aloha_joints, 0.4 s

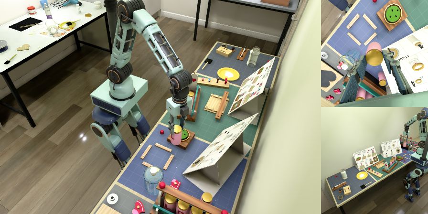R joints -1 13 -19 113 5 54 8, 428 -117 296, 0 0 -100, 47 88 0, 46. Torso joints 383. Base. Camera 702 -795 1141, -34 63 -70, 88 48 1
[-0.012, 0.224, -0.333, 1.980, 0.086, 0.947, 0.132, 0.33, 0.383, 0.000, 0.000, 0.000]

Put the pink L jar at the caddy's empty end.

[-0.198, 0.221, -0.270, 1.963, 0.076, 0.962, 0.540, 0.26, 0.383, 0.000, 0.000, 0.000]
